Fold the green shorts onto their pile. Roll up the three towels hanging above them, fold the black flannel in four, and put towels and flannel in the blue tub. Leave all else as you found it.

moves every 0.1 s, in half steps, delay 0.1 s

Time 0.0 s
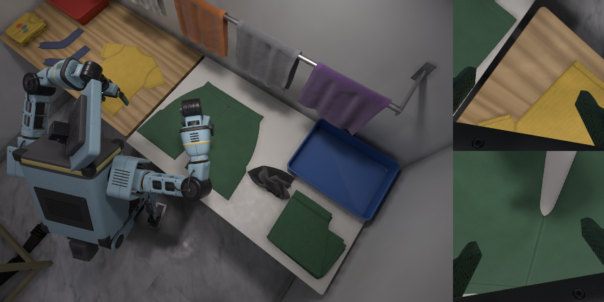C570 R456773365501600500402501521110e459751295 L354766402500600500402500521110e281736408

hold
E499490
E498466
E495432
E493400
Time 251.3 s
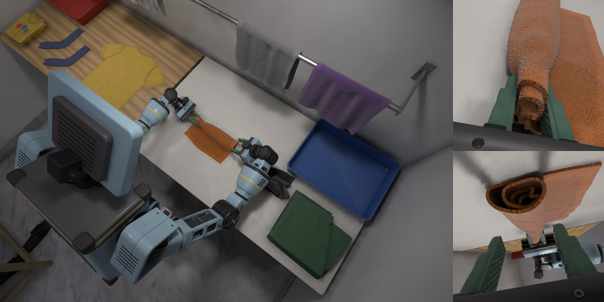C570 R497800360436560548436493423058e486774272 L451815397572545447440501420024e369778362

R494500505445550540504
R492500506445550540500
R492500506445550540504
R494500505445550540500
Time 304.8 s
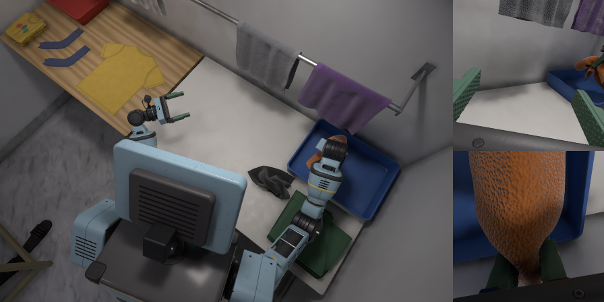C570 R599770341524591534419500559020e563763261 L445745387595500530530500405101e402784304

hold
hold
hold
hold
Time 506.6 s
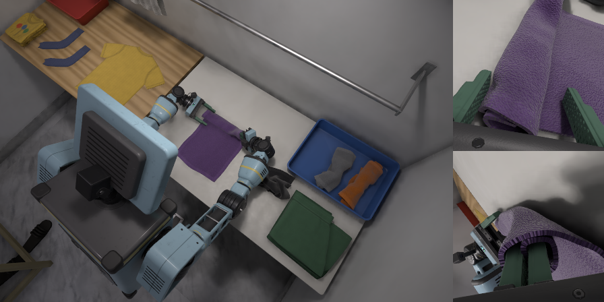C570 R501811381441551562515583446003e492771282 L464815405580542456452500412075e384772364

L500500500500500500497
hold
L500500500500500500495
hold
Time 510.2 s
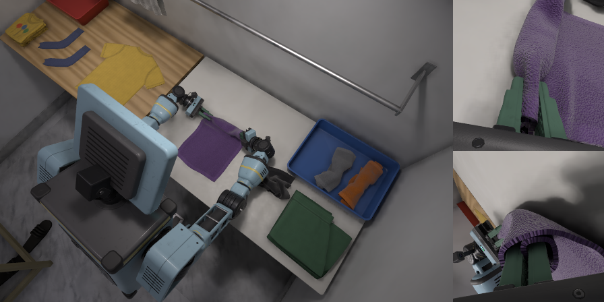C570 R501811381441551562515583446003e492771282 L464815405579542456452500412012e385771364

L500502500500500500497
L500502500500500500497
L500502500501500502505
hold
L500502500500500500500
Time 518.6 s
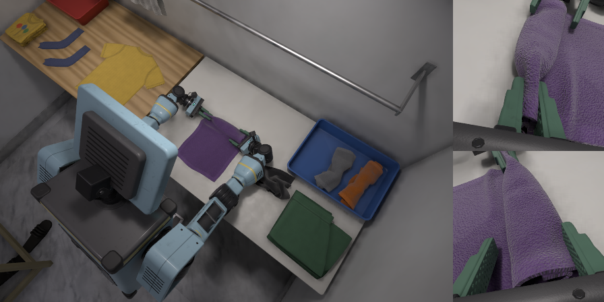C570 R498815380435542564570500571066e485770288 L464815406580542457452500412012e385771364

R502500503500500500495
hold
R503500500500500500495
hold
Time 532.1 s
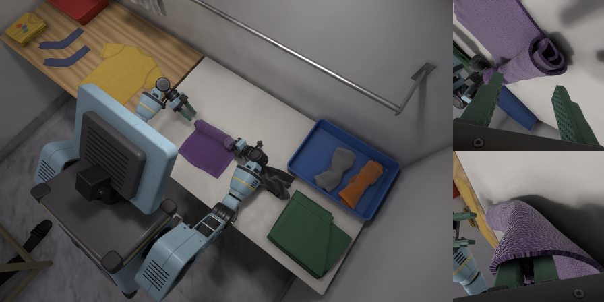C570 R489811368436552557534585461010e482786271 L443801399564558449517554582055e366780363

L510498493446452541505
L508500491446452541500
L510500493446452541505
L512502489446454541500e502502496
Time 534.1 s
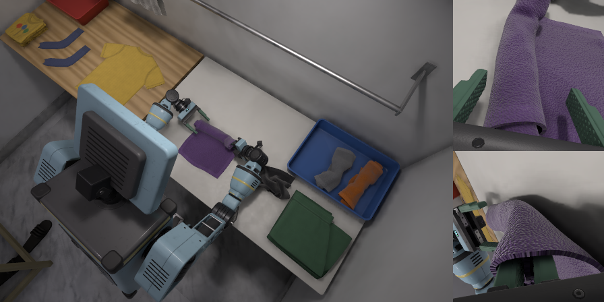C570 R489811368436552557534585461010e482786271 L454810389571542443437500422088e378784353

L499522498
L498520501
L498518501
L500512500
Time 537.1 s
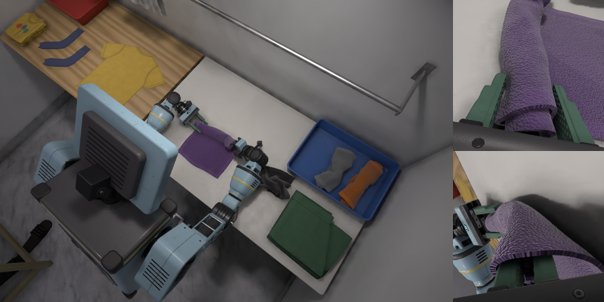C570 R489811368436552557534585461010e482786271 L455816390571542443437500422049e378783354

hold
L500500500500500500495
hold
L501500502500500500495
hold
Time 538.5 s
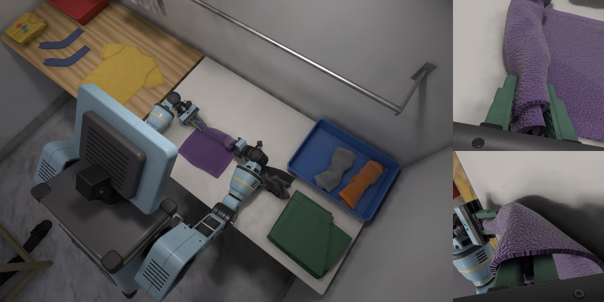C570 R489811368436552557534585461010e482786271 L455815390571542443437500422027e378783354

hold
hold
hold
L500502500500500500495
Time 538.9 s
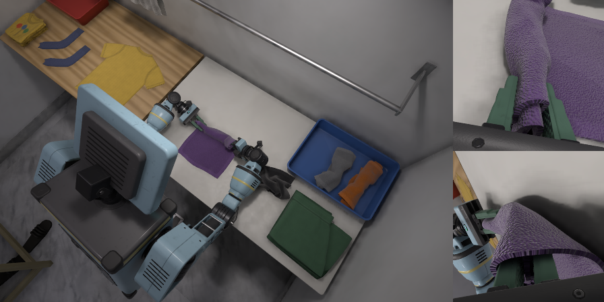C570 R489811368436552557534585461010e482786271 L455815390571543444438500422025e378783354

hold
L498502501500500500495
hold
L498502501498500501495
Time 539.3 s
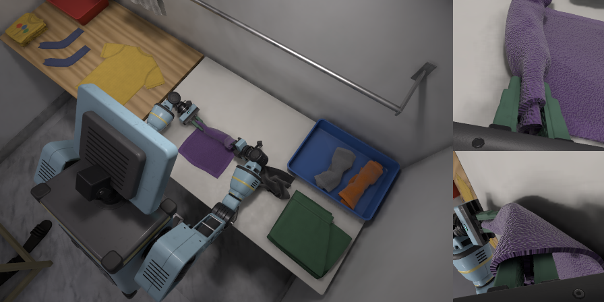C570 R489811368436552557534585461010e482786271 L455815390571542444438501422018e378783354

hold
L500502500500500500495
hold
hold
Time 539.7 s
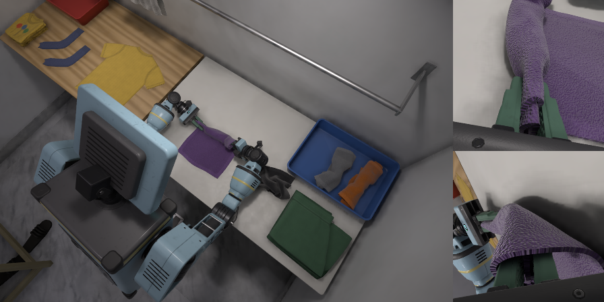C570 R489811368436552557534585461010e482786271 L455815390571542443438500422014e378783354

hold
L498504501501500502496
L498504501501500502505
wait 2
R501500502500500500508
R500500503500500500510
R497500502500500500507
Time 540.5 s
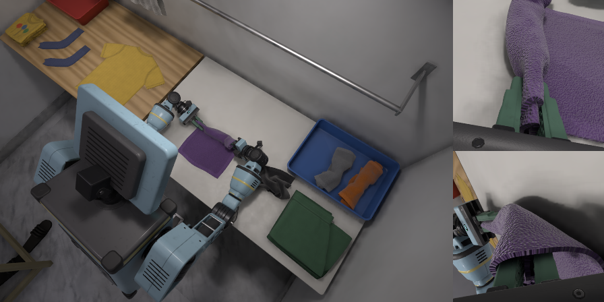C570 R489811368436551557534586461019e482786272 L455815390571542443438500422014e378783354

R497500502
hold
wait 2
R502500499
R510494493
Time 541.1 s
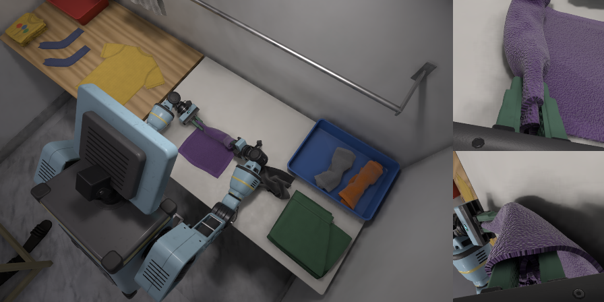C570 R489811368436551557534586461018e482786272 L455815390571542443438500422014e378783354

R518490484
R523486480
R524486479
R526484481
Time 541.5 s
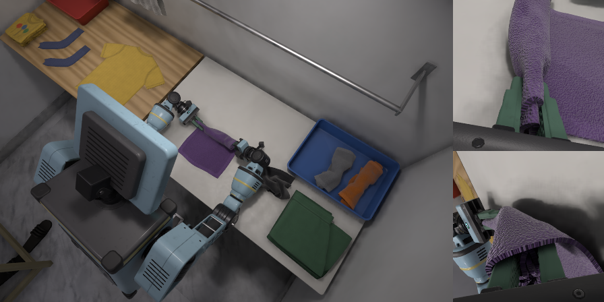C570 R491809365436551557534586461018e483786270 L455815390571542443438500422014e378783354

R524486479
R523484480
R523486480e508500494
R524486482
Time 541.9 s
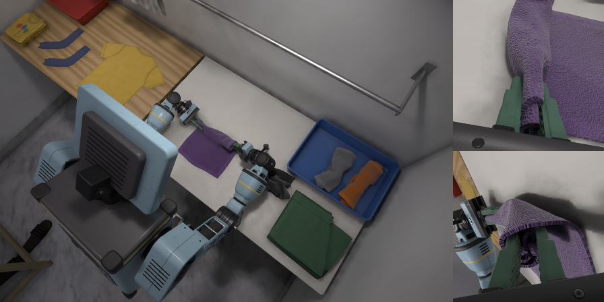C570 R497805360436551557534586461018e487786267 L455815390571542443438500422014e378783354

R523486480
R523486480
R521488482
R514492489
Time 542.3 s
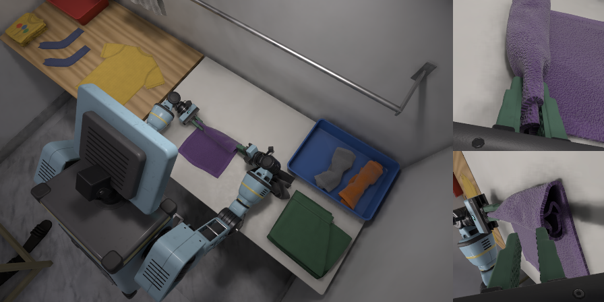C570 R502802356436551557534586461018e489786265 L455815390571542443438500422014e378783354

hold
hold
hold
R500500503478516517504
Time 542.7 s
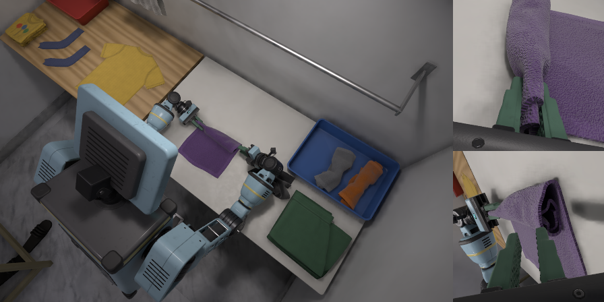C570 R503801355436551557534586461018e490786265 L455815390571542443438500422014e378783354

R498500504454534532509
R497500502444540539500
R497500502444540539504
R498500501444542539500e486498518
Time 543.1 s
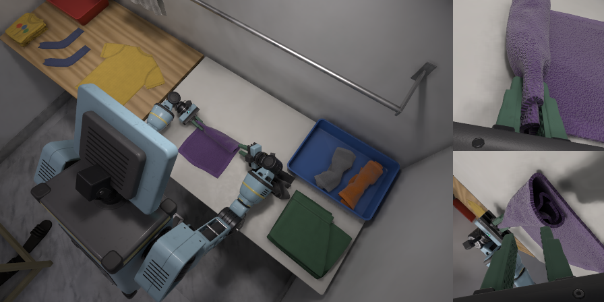C570 R503801355437555555497569428031e488785267 L455815390571542443438500422014e378783354

R498500501446542538505
R497498502446540538500
R497498502444540539504
R497498502444540539500
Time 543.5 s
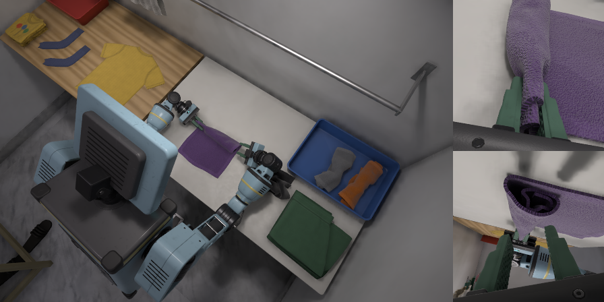C570 R502801356437557552461535415040e486785270 L455815390571542443438500422014e378783354

R497500502444540539505
R494500505446544541500e496496511
R492500506446546541505e495500506
R491500504446546541500e489500508
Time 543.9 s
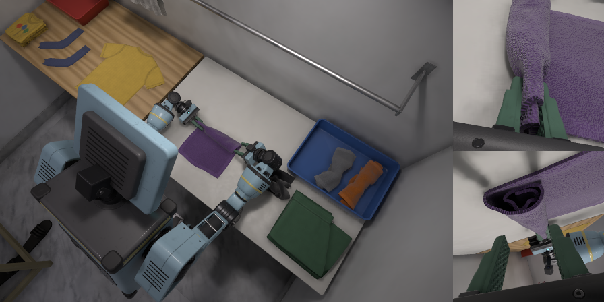C570 R501800356436558550432486428050e485783273 L455815390571542443438500422014e378783354

R490500507446548541505e487498510
R490500507445548544500e494500502
R492500506445548544505e494500505 L500504500
R492502506444548542500
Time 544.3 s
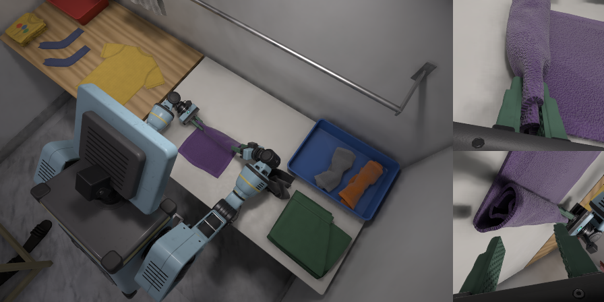C570 R499801358434557550427436476060e483783275 L455815390571542443438500422014e378783354

R490500507446548541505
R490500507447548542500e489502506
R490500507445548544506e494502502
R487502510445544544500
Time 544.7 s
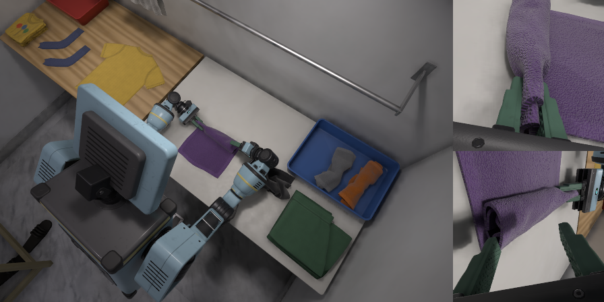C570 R497800359434556551452417529071e480783276 L455815390571542443438500422014e378783354

R484504512448540544507e495498506
R484504512450540543500e494498505
R486504508448540544507e491500504
R483502510448540544500e488500507
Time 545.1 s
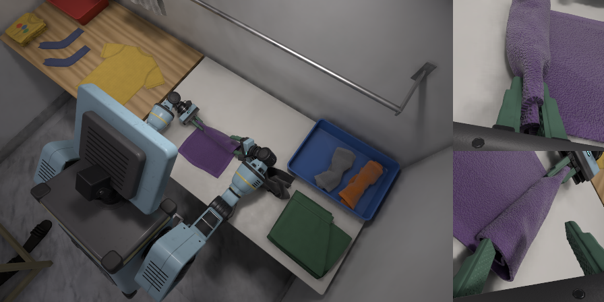C570 R494801361432553550494427568085e478783278 L455815390571542443438500422014e378783354

R484504512448540544506e494502502
R484504512450540543500e491502502
R486506511450540543507e488504501
R484504512448540544500e488504501
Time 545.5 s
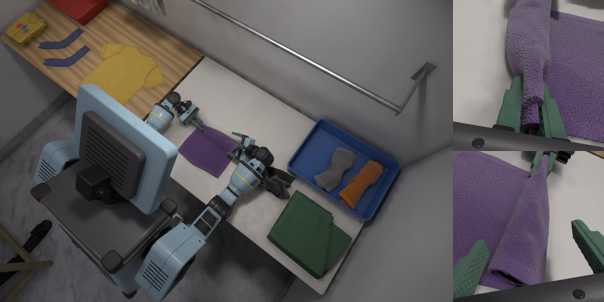C570 R491802364430549552532457584097e477783279 L455815390571542443438500422014e378783354

R486506511451538542500e494506495
R490514507468526531500e496506495
R497524502484514519500
R501530502492508513500
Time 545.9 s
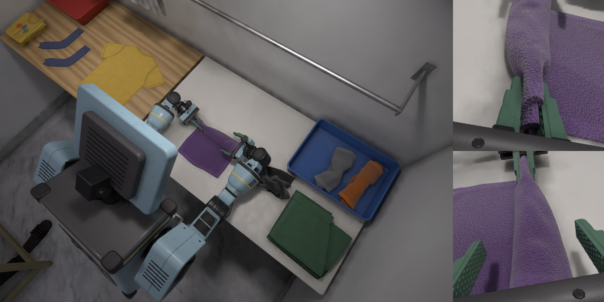C570 R488804365429546554558493581098e475784278 L455815390571542444438500422014e378783354

R501528502494506512500
R500526500
R500522500500500503500
R500522500
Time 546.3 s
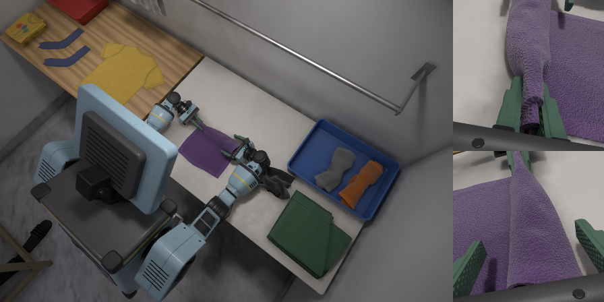C570 R488811365428542555561500579098e475784278 L455815390571542443438500422014e378783354

R500520500
R500522500
R500520500
R501512502
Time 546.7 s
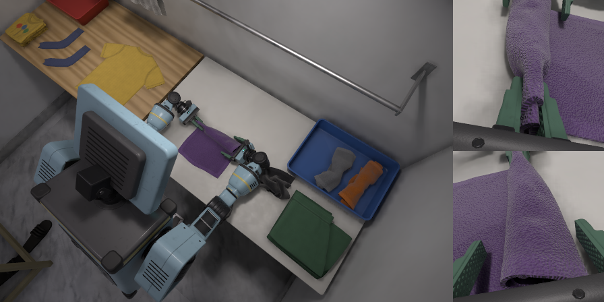C570 R488815365428542555561500579098e476784278 L455815390571542443438500422014e378783354

hold
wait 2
R500502500500500500495
hold
R500500500500500500495
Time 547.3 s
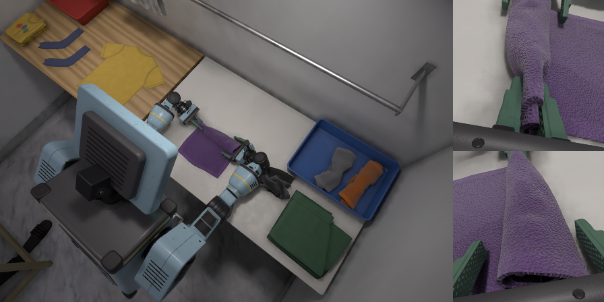C570 R488816366428542555561500579097e476784278 L455815390571542443438500422014e378783354

R500500500500500500495
hold
R500500500500500500495
hold
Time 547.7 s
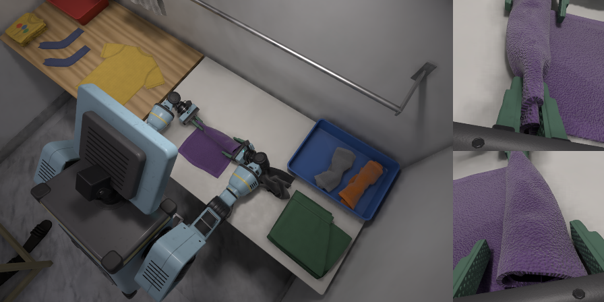C570 R488816365428542555561500579088e476784278 L455815390571542443438500422014e378783354

hold
R500500500500500500495
hold
R498500501500500500495
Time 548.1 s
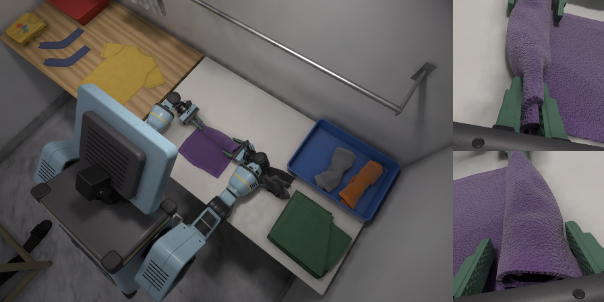C570 R488816365428542555561500579078e476784278 L455815390571542443438500422014e378783354

hold
R500502500500500500496
hold
hold
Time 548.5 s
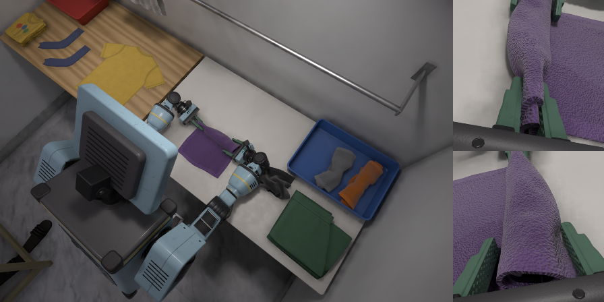C570 R488816365428542555561500579069e476784278 L455815390571542443438500422014e378783354

R501500502500500500495
hold
R500500500500500500495
hold
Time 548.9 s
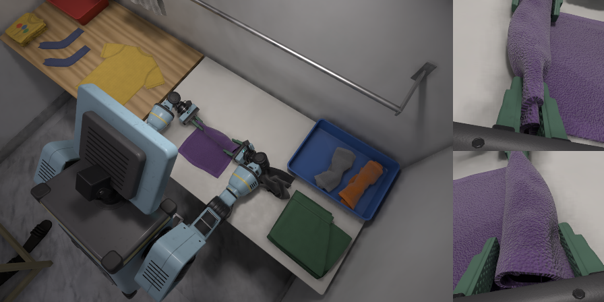C570 R488816365428542555561500579064e476784278 L455815390571542443438500422014e378783354

R500500500500500500495
hold
hold
hold
R500500500500500500495
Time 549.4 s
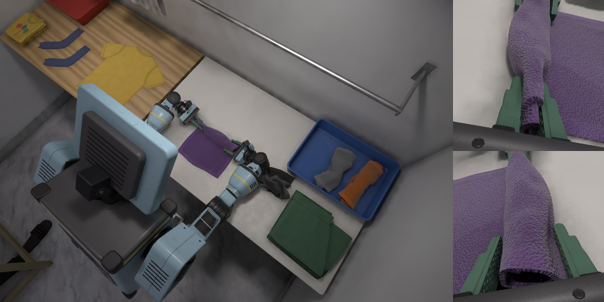C570 R488816365428542555561500579054e476784278 L455815390571542443438500422014e378783354

hold
R500500500500500500495
hold
R500502500500500500495
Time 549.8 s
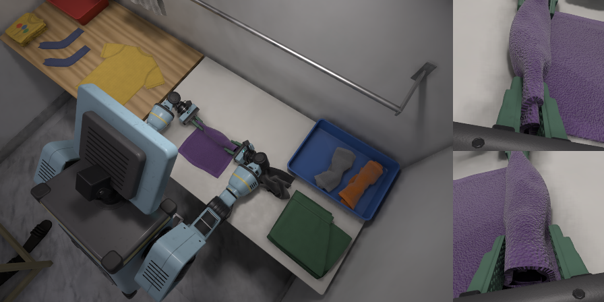C570 R488815365428542555561500579044e476784278 L455815390571542444438500422014e378783354

hold
R500502500500500500495
hold
R500500500500500500495
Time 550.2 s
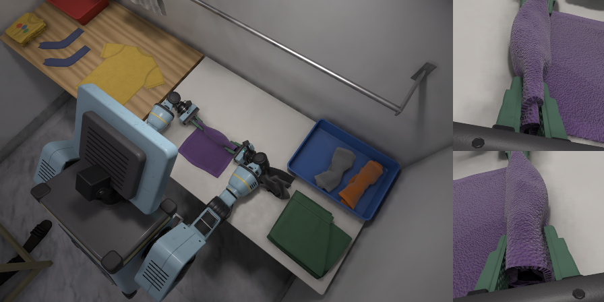C570 R488816365428542555561500579035e476784278 L455815390571542444438500422014e378783354

hold
R500502500500500500495
hold
R500502500498500501497
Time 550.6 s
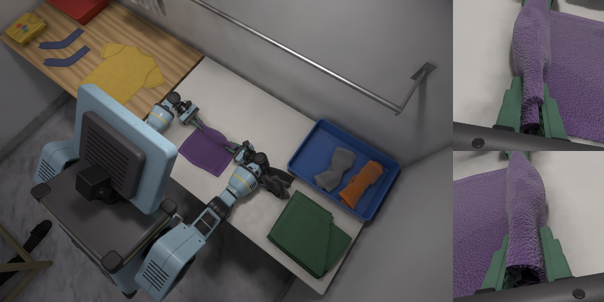C570 R488815365428542555561500579026e476784278 L455815390571542444438500422014e378783354

hold
R501502502499500498500
hold
hold
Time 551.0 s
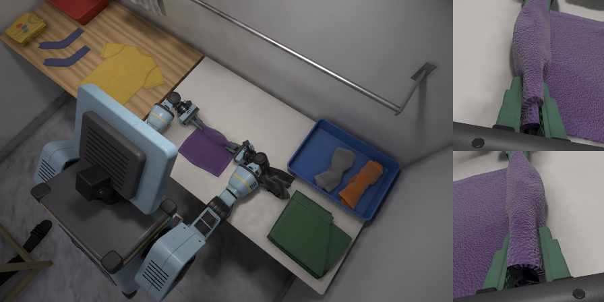C570 R488815365428542555561500579025e476784278 L455815390571542444438500422014e378783354

R500500500 L500500500500500500500
hold
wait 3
R501502502500500500495
hold
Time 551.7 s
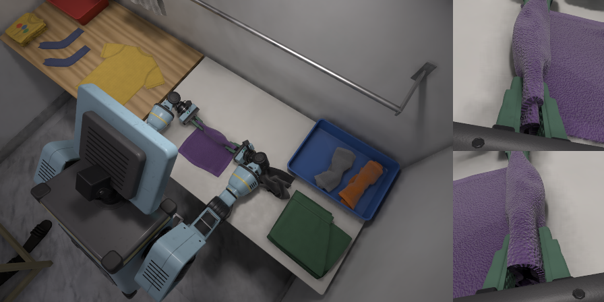C570 R488815365428542555561500579024e476784278 L455815390571542444438500422014e378783354

R500502500500500500495
hold
R500502500500500500495
hold
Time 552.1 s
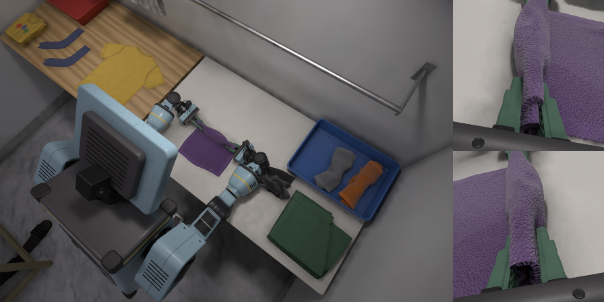C570 R488815365428542555561500579018e476784278 L455815390571542444438500422014e378783354

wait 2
R502486499507498500495 L501486502502502493500
R502470499514494499500 L501468502505502486500
R501460502517492500500 L500458500505502484500
R501458502518494501500 L500460500504502482500
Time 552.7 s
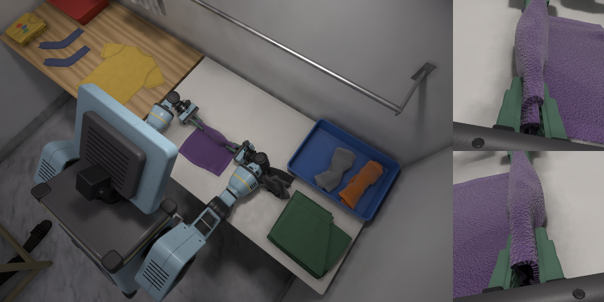C570 R488812365427540556559496580017e476784278 L455812390573539444437505422014e378784354

R502460499520494500500 L500460500504504482500
R500464497522492499500 L500462500507504480500
R500472497532488489500 L498470501521508474500
R499482498542486479500 L497482500533512468500
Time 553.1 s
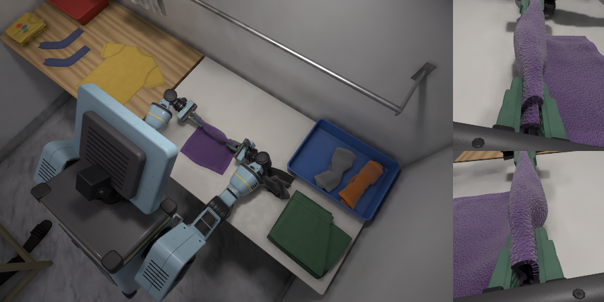C570 R488804365424532557555484582017e476784278 L455803390576532443437516424014e377785352

R499490496545486474505 L496488498541514464500
R499490496547486472500 L496490495541514464500
R499488496547486472500 L496488495541516464500
R499488496547486472500 L496488498541516464500
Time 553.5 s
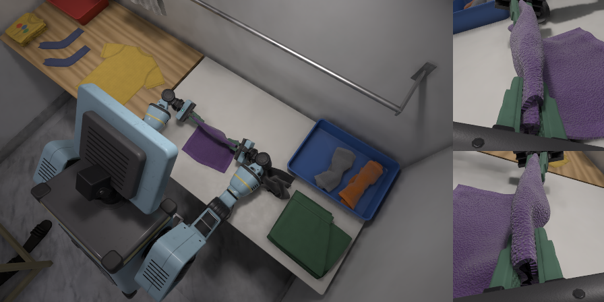C570 R488801365424527558540449576016e476785277 L454800389578528444439551439014e376786351

R498488494547486472505 L496488498541516462500
R498490494547486472500 L496490498541514462500
R498490494548486471500 L495490496541514464500
R499490496548486471500 L495488496541516464500
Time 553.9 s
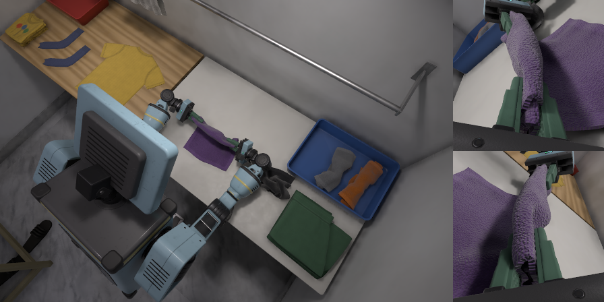C570 R487798364423523559519420557015e476786275 L454797388579523443452581466014e375787351

R501490494550486470505 L493490498545516464500
R501494494550486467500 L494496499548514464500
R501496494549488466500 L494498499550512463500
R502496496551488464500 L494496499550512463500
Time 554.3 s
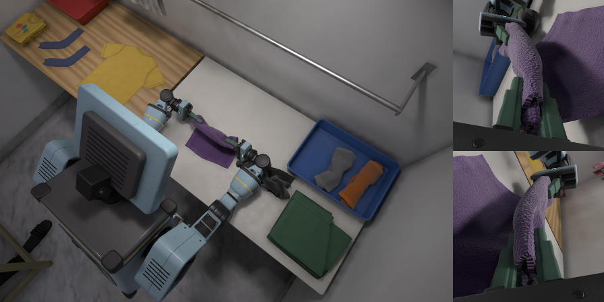C570 R486796363422520559494403525014e476787274 L454796387579520442474597499014e374787351

R502496496551488464500 L494496499550512463500
R501498494551488464500 L496496501550514463500
R501498494551488464500 L494496499550514463500
R502496493551488464500 L494496499550512463500
